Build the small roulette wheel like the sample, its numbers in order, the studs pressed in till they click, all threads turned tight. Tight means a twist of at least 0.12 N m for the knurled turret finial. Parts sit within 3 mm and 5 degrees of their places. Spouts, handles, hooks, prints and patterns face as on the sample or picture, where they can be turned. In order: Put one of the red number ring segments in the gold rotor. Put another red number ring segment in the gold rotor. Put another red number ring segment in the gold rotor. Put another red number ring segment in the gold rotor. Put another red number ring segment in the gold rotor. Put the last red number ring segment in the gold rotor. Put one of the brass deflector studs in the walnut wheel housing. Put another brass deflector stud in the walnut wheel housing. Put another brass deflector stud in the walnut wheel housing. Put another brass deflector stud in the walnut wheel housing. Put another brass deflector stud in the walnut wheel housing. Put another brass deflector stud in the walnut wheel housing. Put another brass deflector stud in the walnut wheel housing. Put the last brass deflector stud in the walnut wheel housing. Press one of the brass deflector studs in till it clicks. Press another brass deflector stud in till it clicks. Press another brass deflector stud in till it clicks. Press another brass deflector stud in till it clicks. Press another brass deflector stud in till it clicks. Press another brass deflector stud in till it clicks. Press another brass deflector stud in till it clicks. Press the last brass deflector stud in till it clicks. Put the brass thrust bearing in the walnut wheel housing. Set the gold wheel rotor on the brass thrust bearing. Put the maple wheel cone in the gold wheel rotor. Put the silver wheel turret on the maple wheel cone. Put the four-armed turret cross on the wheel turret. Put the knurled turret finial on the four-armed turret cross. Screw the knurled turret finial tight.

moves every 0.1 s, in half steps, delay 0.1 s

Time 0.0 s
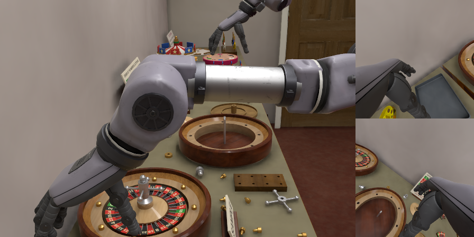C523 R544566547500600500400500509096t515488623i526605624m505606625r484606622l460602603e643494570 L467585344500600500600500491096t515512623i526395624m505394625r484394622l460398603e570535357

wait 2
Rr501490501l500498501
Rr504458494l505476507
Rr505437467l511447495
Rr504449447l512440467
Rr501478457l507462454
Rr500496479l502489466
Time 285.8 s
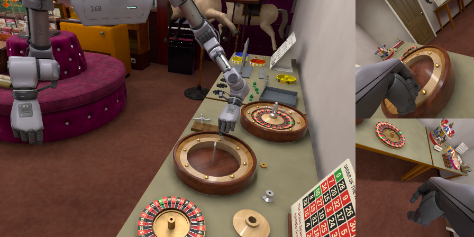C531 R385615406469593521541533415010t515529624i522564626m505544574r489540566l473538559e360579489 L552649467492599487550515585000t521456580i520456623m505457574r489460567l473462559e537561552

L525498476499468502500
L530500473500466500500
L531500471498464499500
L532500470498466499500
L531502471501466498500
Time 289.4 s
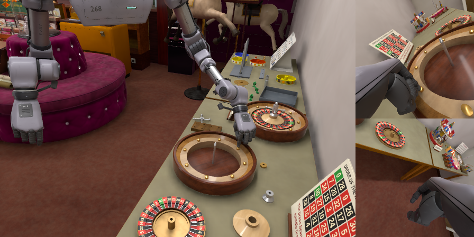C531 R385615406469593521541533415010t515529624i522564626m505544574r489540566l473538559e360579489 L569654452502599485485515598000t521456580i520452625m505457574r489460567l473462559e524575543

L500462490i500499500
L502470466500500500500i500501500
L502486434i500499500
L502496409i500499500
L503500407
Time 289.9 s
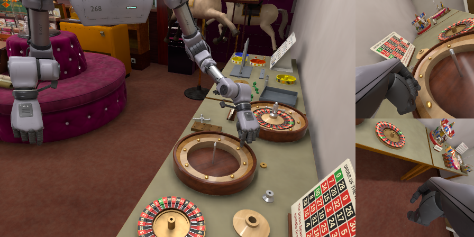C531 R385615406469593521541533415010t515529624i522564626m505544574r489540566l473538559e360579489 L569648439502599485485516598000t521456580i520452624m505457574r489460567l473462559e523578534

L502504424
L501512444
L501520473
L501524493
L500522503
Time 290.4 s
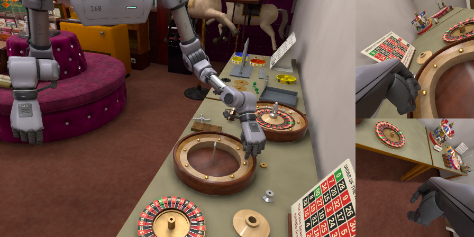C531 R385615406469593521541533415010t515529624i522564626m505544574r489540566l473538559e360579489 L570651427502599485485515598000t521456580i520453624m505457574r489460567l473462559e521583520

L499518502
L499514502
L499514504
L497518507i500497501
L493526515
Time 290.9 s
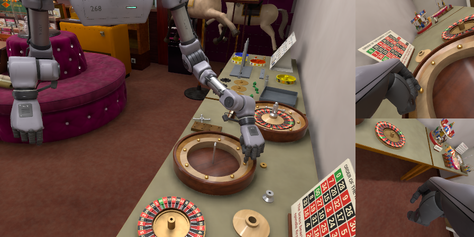C531 R385615406469593521541533415010t515529624i522564626m505544574r489540566l473538559e360579489 L570655427503599484485516598000t521456580i520452624m505457574r489460567l473462559e520583519

L490536522
L486544527i500497501
L483550530i500502500
L482556532i500497501
L482556532i500498501
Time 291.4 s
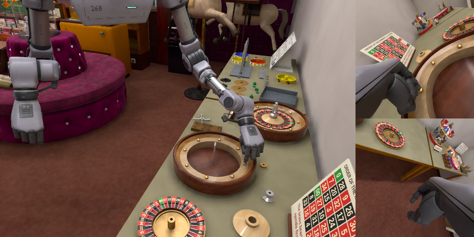C531 R386615406469593521541533415010t515529624i522564626m505544574r489540566l473538559e360579489 L570655427504598481485520597000t521456580i520453624m505457574r489460567l473462559e519583521

Li500501500
L485556531i500499500
Li500501499
L486556530
Li500498501
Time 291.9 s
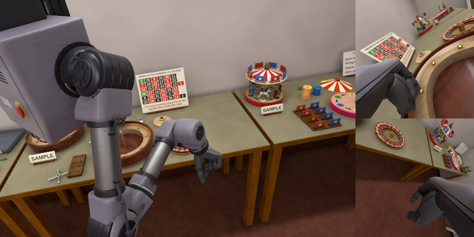C534 R507661394498593463552533579010t515529624i522564626m505544574r489540566l473538559e448626330 L395701541515598513424520438000t521456580i520455623m505457574r489460567l473462559e340629450

Li500499501
Li500495502
Li500498501
hold
Li500497501
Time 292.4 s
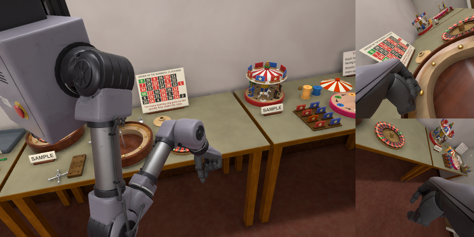C534 R507661394498593463552533579010t515529624i522564626m505544574r489540566l473538559e448626330 L396702541515598512424519438000t521456580i520459622m505457574r489460567l473462559e340629450

hold
hold
Li500495502
hold
Li500495503
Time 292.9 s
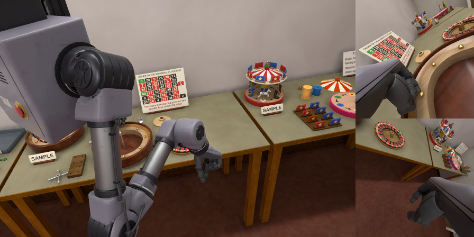C534 R507661394498593463552533579010t515529624i522564626m505544574r489540566l473538559e448626330 L396702540514598512424518438000t521456580i520462619m505457574r489460567l473462559e341630450

hold
hold
L477544479i500495504
L480538482
L482528487i500494504
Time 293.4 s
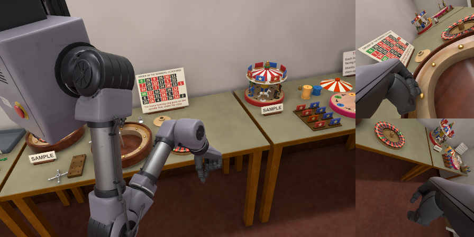C534 R507661394498593463552533579010t515529624i522564626m505544574r489540566l473538559e448626330 L395702540513599511424517437000t521456580i519465618m505457574r489460567l473462559e341630451

L487520494
L492512501
L496502506i501493503
L500492506i500494503
L505482507
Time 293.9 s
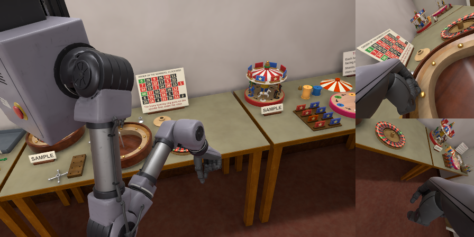C534 R507661393498593462552533579010t515529624i522564626m505544574r489540566l473538559e449626330 L394702541512599509423515437000t521456580i520458622m505457574r489460567l473462559e341630452

L504470505i500496503
L506462500i500496502
L533470492
L565486484
L588496478
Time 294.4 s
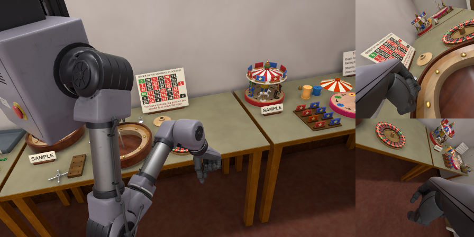C534 R507661393498593462552533579010t515529624i522564626m505544574r489540566l473538559e448626330 L402694540512599510423516438000t521456580i520453624m505457574r489460567l473462559e344631450

L590502477
L574506481
L553512487
L525520493
L507526497
